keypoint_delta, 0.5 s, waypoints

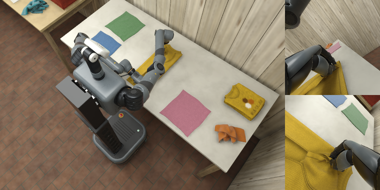R 97 1396 1065, 24 94 -22, -70 33 63, 0, tips 16 46 120, 24 58 125, 6 56 124, -13 51 121. L -59 1404 743, 37 87 -32, -66 49 57, 0, tips 16 -44 121, 24 -56 125, 6 -57 124, -13 -50 121. Base. Camera 2230, -4 90 44, 100 4 0

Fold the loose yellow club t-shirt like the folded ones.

R486499511525489476473512521t501472504i501516500m500516500r499516500 L491494507476517522525481480t502526502i501482499m500483500r498479500 B500500500
